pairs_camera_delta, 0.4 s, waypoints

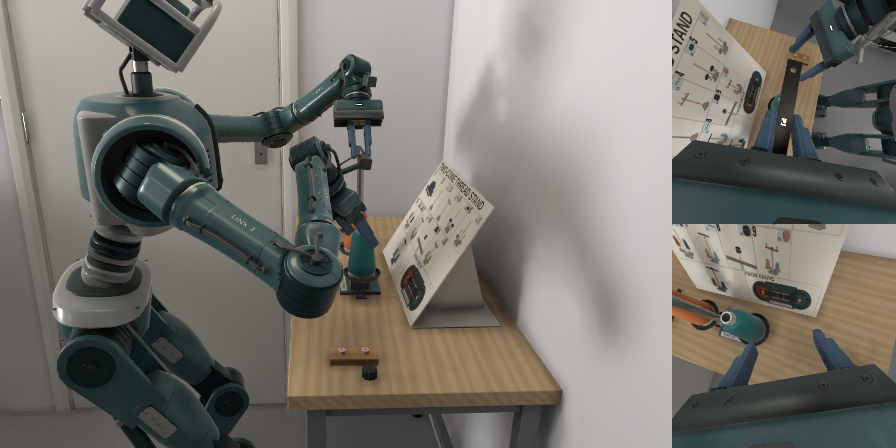R 48 23 1154, 46 70 54, 52 29 -81, 78. L 56 -162 1280, 6 96 -27, -100 3 -8, 21. Base. Camera 594, 1 -94 -33

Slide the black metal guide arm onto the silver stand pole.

R: position x=+1 y=+11 z=-8 rotation rx=+2.0 ry=+4.5 rz=+5.0 grip=-3 | L: position x=+0 y=-3 z=+0 rotation rx=+0.2 ry=+0.0 rz=+0.1 grip=+22 | base forward=+0 left=+0 turn_left=+0.0
